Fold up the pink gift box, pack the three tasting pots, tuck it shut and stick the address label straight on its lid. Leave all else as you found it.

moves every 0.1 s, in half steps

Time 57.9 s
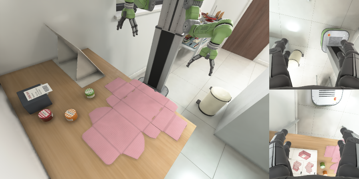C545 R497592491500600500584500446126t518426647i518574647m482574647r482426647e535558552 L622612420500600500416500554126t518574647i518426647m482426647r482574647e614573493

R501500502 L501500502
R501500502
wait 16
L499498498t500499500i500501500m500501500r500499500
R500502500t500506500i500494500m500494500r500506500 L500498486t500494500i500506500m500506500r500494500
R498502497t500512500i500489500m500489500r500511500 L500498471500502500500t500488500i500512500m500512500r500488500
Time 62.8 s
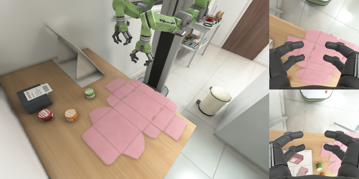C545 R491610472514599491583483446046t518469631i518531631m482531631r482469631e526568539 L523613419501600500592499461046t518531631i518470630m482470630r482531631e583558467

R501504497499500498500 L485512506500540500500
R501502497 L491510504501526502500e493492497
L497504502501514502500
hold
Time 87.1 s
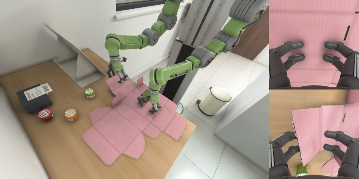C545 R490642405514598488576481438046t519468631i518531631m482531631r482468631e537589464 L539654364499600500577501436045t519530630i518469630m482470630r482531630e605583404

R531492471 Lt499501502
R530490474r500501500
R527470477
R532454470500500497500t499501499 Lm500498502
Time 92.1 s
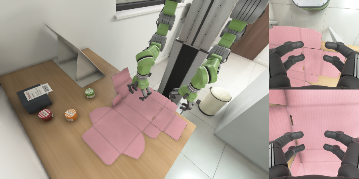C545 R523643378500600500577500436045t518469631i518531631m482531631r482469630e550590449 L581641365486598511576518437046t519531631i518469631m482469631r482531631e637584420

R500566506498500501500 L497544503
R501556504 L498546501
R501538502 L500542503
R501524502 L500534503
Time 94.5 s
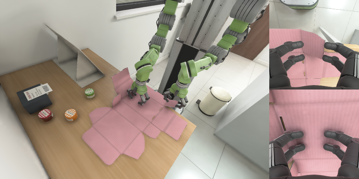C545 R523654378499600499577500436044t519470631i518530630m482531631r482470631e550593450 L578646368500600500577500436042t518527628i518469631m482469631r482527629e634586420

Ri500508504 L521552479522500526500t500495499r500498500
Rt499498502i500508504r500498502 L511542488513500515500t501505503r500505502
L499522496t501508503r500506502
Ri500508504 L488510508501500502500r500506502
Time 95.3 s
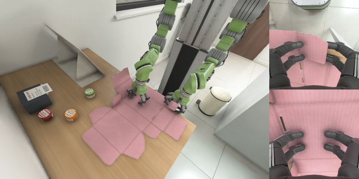C545 R522654378499600499577500436044t518470631i518530630m482531631r482470630e550593450 L578654368487599511576517437046t519531631i518469631m482469631r482531630e636589419

Rt500496503
Ri500510505
Rr500497503
hold
Rr500496503 L495504494
Ri500511505
Rt501496503
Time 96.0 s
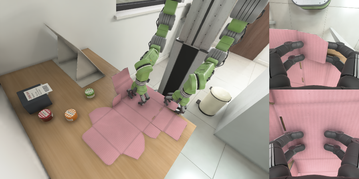C545 R523654378499600499577500436044t518470631i518530630m482532631r482469630e550593450 L578654368487599511576517437046t519531631i518469631m482469631r482531630e636589419

Lr500501501
Rt500496503i500512505m500504503
Rt500496503 L499498498501500502500
Re502510506 L494482502503500503500e500488500
Rm500503502r500496502 L488466505
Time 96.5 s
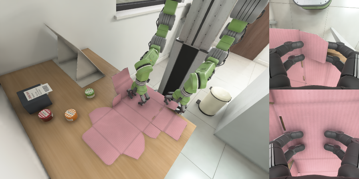C545 R523654377499600498577499436045t519469631i518530630m482532631r482469631e550593450 L577651368485598511576519438046t519531631i518469631m482469631r482531631e636588419

Rt500496503 L484460509
Ri500513505 L478460514r500499500
Rt500496503 L473468518
L470480520
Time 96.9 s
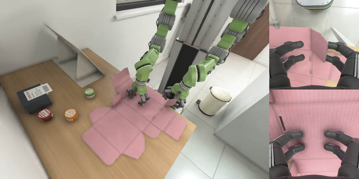C545 R523654377500600499577499436045t519469631i518530630m482532631r482469630e550593450 L574644371485598511576519437046t519532631i518469631m482469631r482532631e635586420

Rm500503502 L470494520t500499500r500499499
L469504522503500500500
Ri500514505 L461508528504500502500
L455512533503500503500
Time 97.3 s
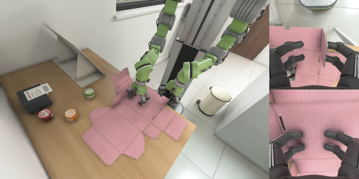C545 R523654377500600499577499436046t519469631i518530630m482531631r482469630e550593450 L566644378485598513576520438046t519531631i518469631m482469631r482531630e634586419

Rr500497503 L459522532504500505500r500499500
L467530526504500505500
Rt499496503 L473532518504500505500
Rm500502502 L479528513
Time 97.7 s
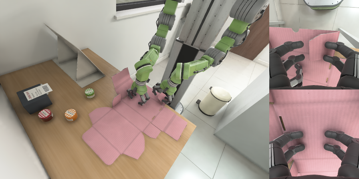C545 R523654377500600499577499436046t518469631i518531630m482532631r482469631e550593450 L559649383482597515575523438046t519531631i518469631m482469631r482531630e632589419

L488524508503500503500
L491518505r500500501
hold
hold
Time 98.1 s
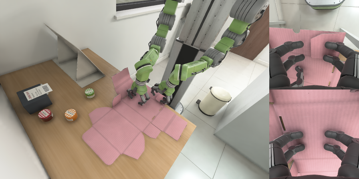C545 R523654377499600499577499436046t518469631i518531630m482531631r482469631e550593450 L558652384481597515575524438046t519531630i518469631m482469631r482531630e632590419

Rt500497503 L503490495
Rm500502501 L509468489t500501501r500501501
L519436479
L525420468
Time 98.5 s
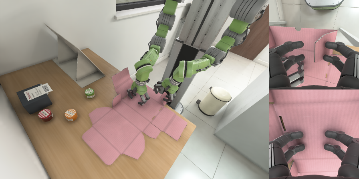C545 R523654377500600499577499436046t518469631i518532630m482532631r482469631e550593450 L561642382481597515575525438046t519531631i518469631m482469631r482531631e633588419

Re502508506 L513434441499500498500e482466476
Rt501496502 L494462416
Rm500501501r500497502 L475488397499500496500
Rt501496503 L466508390498500494500
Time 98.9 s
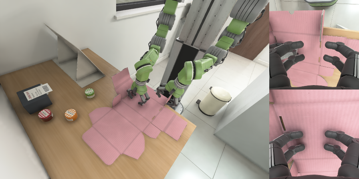C545 R523654377500600499577499437047t519469630i518531630m482532631r482469630e550593450 L559635364482597515575523438046t519531631i518469631m482469631r482531631e626582411

Rt500497503 L463518389
R502532509503500500500 L463520389496500498500
L463520389496500498500
L463520389495500497500
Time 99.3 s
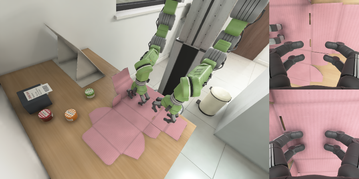C545 R523654377500600499577499437047t519469631i518532630m482532631r482469630e550593450 L552639341485598514575520438046t519531631i518469631m482469631r482531631e613578393

L463528392
Rm500500501 L465538404496498498500
Ri500512505 L477554436496498498500
L488562471
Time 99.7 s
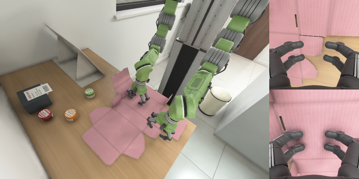C545 R523654377500600499577499437047t519469631i518532630m482532631r482469630e550593450 L547648324487598513576518438046t519531631i518469631m482469631r482531631e602569376

Rt499498503 L493554492
L494534500
L491520505
L488512508
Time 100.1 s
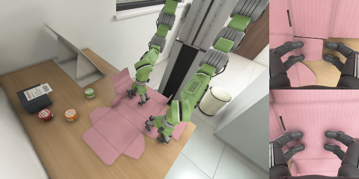C545 R523654377500600499577500437047t518469631i518532630m482532631r482469630e550593450 L546654324487598511576518438046t519531631i518469631m482469631r482531631e600570374

L484508511
Rt500499502 L483508514t500499500r500499500
Rr500498503 L486508512r500499500
Rm500499501 L491508511
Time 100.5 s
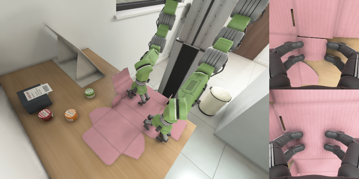C545 R523654377500600499577500437047t518469631i518531630m482531631r482469630e550593450 L544654325487599510576517438049t519534631i518469631m482469631r482534631e599570375

Ri500512505r500498503 L492500509497500497500t500495500r500496500
L491492511492500491500
L488484510491500487500t500493499r500495499
Rt500500502 L486480512489500484500t500492498r500493499
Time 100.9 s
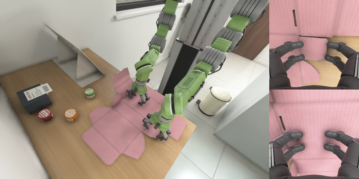C545 R523654377499600499577500437047t518469631i518531630m482531631r482469630e550593450 L544652326493600505577509437050t519535632i518469631m482469631r482535632e598570377

L483480514487500482500t500491497r500493498
L482480516487500485500r500492498
Rt501501502 L480484517490500485500t500490497r500492498
L482488518490500485500t500490496r500491497
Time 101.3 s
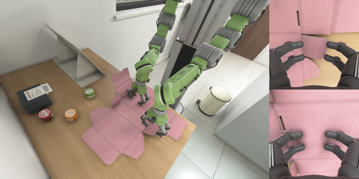C545 R523654377499600499577500437047t518469631i518531630m482531631r482469631e550593450 L542647326504600495577494437049t519534632i518469631m482469631r482534631e593568381

L483494517492500488500t500489496
Ri500511506 L488500513r500491498
Re504510505 L506510498513500512500e521502490
L525520484528500529500t499490498
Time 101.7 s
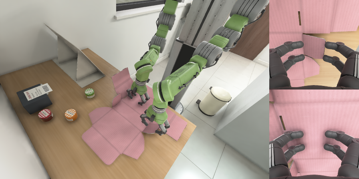C545 R522654377499600499578500437046t519469631i518532630m482531631r482469631e550593450 L542644327506600494577491436046t519531630i518469631m482469631r482530629e593567381

Rt500500502 L531540478527498532500
L526554481522498526500t500495499r500498500
Rt499500502 L511544491514500517500t500498500r500504501
Rm500499500 L497524500t500502501r500506502
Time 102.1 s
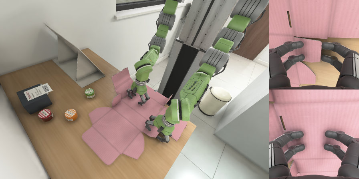C545 R522654377500600499577499437046t519470631i518532631m482531631r482469631e550593450 L546653324487599511576517437039t518524629i518469631m482469631r482527630e600570375

L487510509503500503500t500506502r500505501
L480506514t500506502
L485504510500500500500t500504501
Lt501501500
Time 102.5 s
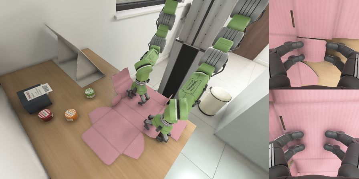C545 R522654377499600499577500437046t518470631i518532630m482531631r482469631e550593450 L544654325487599511576517437048t518533631i518469631m482469631r482533631e599570375

Lt501499500
Lr500497500
Rt500499501i500510505r500498502 L495504504500500500500t500497500r500496500
L494496505496500495500
L491488508494500490500t500496500r500495500
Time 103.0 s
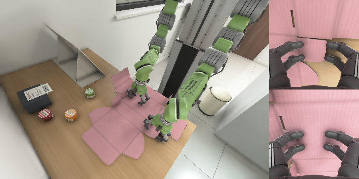C545 R523655377500600499577500437046t518470630i518531630m482531630r482468630e550593450 L544653325488599509576515437048t519533631i518469631m482469631r482534631e599570376

Rt500499502i500510506 L487478509491500487500
Rr500499503 L485474513488500486500t500495500r500494499
L482474516488500486500r500493499
L479476518491500487500
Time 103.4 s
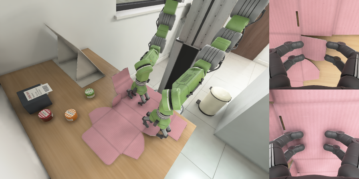C545 R523655377499600499577500437046t518469630i518531630m482530630r482468630e550593450 L543648326497600501577503437048t519533631i518469631m482469631r482534631e596569379

L477480520491500487500t499494499r500492498
L477486520492500488500
Rm500501501r500500503 L482494516495500491500t500493499r500492498
L491504508500500497500
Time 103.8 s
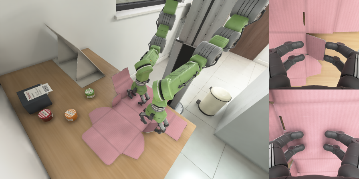C545 R523655377499600499577500437046t518469630i518531630m482531630r482468630e550593449 L540643329505600495577493437045t518530630i518469631m482469631r482530630e592566382

Rt501500502 L514512488508500509500r500494499
Ri500510506 L534514469515500521500t500500501r500497500
L539538466521500524500t500503500r500499500
Rt500498502i500509506 L530556474520500523500t500504500r500502500
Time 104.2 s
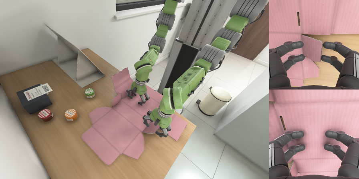C545 R522654378500600498577499437046t519471631i518532630m482531631r482469631e550593450 L544648325494600505577508437043t518528631i518469631m482469631r482525630e598569378

L514548485513500515500r500505501
Ri500509506 L499526498r500505501
Rr500499503 L487510509501500502500
L482504516
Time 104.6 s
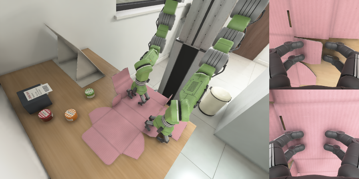C545 R522654377500600499577499437046t519470631i518532630m482531631r482469631e550593450 L545654325487598511576517437045t518530630i518469631m482469631r482530630e600570374

Rt499498502i500509506 L488504510
L494504502
Lt500501501r500501501
hold
Ri500509506 L497500500
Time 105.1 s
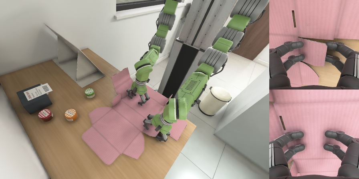C545 R522654377500600499577499437046t518470631i518532630m482531631r482469631e550593450 L544654326487598511576517438046t518531630i518469631m482469631r482531630e599570375

Rt500497502 L494486502501500502500
L491470505503500503500
Ri500508506e502510506 L486460512e502490511
Rr500499502 L482460516
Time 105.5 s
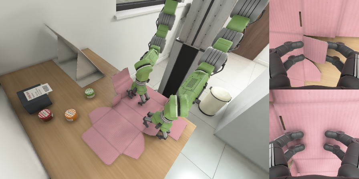C545 R522654377500600499577500437046t518470631i518531630m482531631r482469631e550594450 L542648327485598512576519438046t518531631i518469631m482469631r482531631e600570377

Rm500501500 L474468519
Rt501497502 L470478520
Rm500501500 L470490523t500499499r500499499
Ri500509506 L470500523
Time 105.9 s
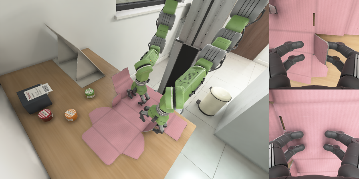C545 R523654377500600499577499437046t519469631i518531630m482531631r482468630e550594450 L537643331485598512576519438047t518532631i518469631m482469631r482532631e597568379

Rt500498502 L464506528501500502500
L455510533503500503500
L458522534504500505500
L464528528504500505500
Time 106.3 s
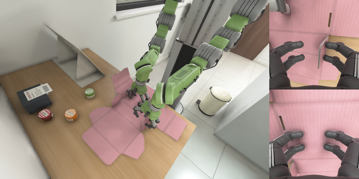C545 R523654377500600499577499437046t519469631i518531630m482531630r482468630e550594450 L528645338483598513576521438046t518531630i518469631m482469631r482531630e593568381

Re504500507 L476532521504500505500e490520503
Rr500500503e504498507 L480530514e495534504
Re504500507 L487526509e498534504
L490518506501500502500
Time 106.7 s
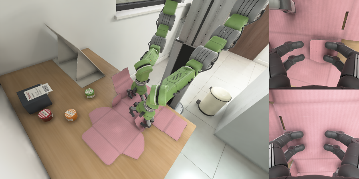C545 R523654377500600499577499437046t519469631i518531630m482531630r482468630e550592450 L524651342482597515575524438046t518531630i518469631m482469631r482531630e591573382

Rt499498502 L494510502r500500501
Lr500500501
Le505510503
Lt500501501
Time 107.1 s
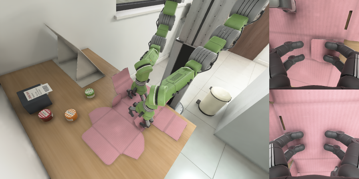C545 R523654377500600499577500437046t518469631i518531630m482531631r482469631e550592450 L523652342481597515575524438046t518531630i518469631m482469631r482531630e591574382

Rt500498502
L500502500
L506486495r500500502
L514464488
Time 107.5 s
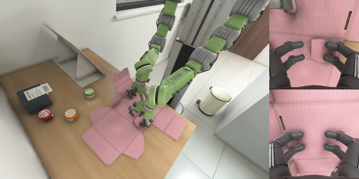C545 R522654377500600499577499437046t518470631i518531630m482531631r482469630e550592450 L524650342481597515575524439046t518531631i518469631m482469631r482531631e592574382

Re504506507 L526432478r500500501e524516500
Rt501498502 L542414472
Rr500500502 L570436471499500498500r500500499
L598474474499500496500t500499500
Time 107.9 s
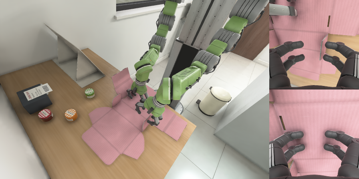C545 R522654377500600499577499437046t519470631i518532630m482531631r482469630e550592450 L533636337481597514575524438047t518532631i518469631m482469631r482531632e599578383

L615504478499500496500
Rm500499500 L620518477499500496500
Rt500498502 L622526480498502494500
L621526481498502494500
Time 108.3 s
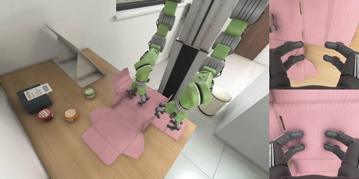C545 R522654377500600499577499437046t519470631i518532630m482531631r482469630e550592450 L555637333482598513576522438046t518531631i518469631m482469631r482531631e613587387

L618532481498500494500
L609540483498500494500
Rt499498502 L575556489
L536568496
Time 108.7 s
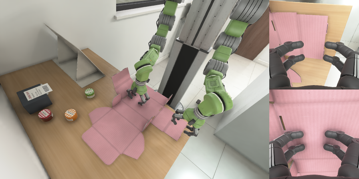C545 R522654377500600499577500437046t519469631i518531630m482531631r482469630e550592450 L580646330485598511576518437046t518531631i518469631m482469631r482531631e624592391

L509558498500500497500
L499536498
Rt500498502 L493518504
Rm500501500 L489508509
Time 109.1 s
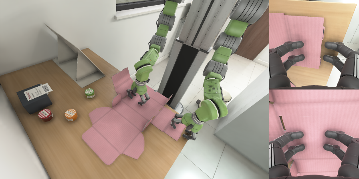C545 R522654377500600499577499437046t518470631i518531630m482531631r482469630e550592450 L581654330486598511576518437045t518530630i518469631m482469631r482531630e624594391

L483508514t500501500
L480508517
Rr500501503 L485508513
Rt501498502 L489506509502500499500
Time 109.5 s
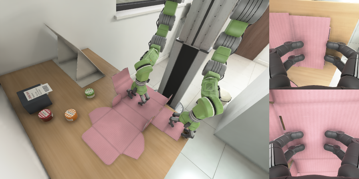C545 R523654377500600499577500437046t518469631i518531630m482531630r482468630e550592449 L579654332487599510576516437049t519534630i518469631m482469631r482533630e623594392

L491500508498500494500t500497501r500497500
L491490508492500488500t500496500r500496500
Rr500501502 L489482509486500483500t500495500
L486476512483500480500t500494499r500494499
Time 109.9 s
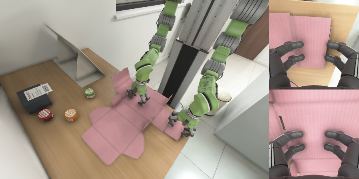C545 R523654377499600499577500437046t519469631i518531630m482531630r482468631e550592450 L578652332493600505577509437050t519535632i518469631m482469631r482534631e622594395

Rt500499502 L483476514485500479500t500493498
Rr500502502 L482478516483500477500t500492498r500493499
L479480518483500477500t500491497r500492498
Rt499499502 L476482518483500477500
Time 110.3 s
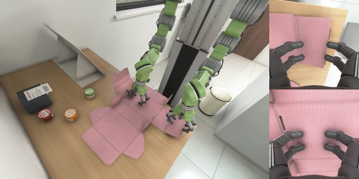C545 R523654377499600499577500437046t519469631i518531630m482531630r482468631e550592450 L577646333511599490576485437050t518535632i518469631m482469631r482534632e618593398

L474486519485498479500t500490496r500491497
L476492521486500483500t500489496r500491497
L476496521489500484500r500491497
L482500516496500493500t500489496r500491498
